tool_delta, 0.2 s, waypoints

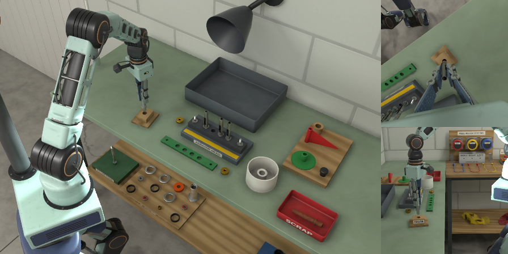R -194 1107 1247, 0 100 1, -59 0 81, 15. Base. Camera 2025, -1 71 70, 100 1 0

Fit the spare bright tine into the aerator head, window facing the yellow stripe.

R499498451500500482494 B500500500
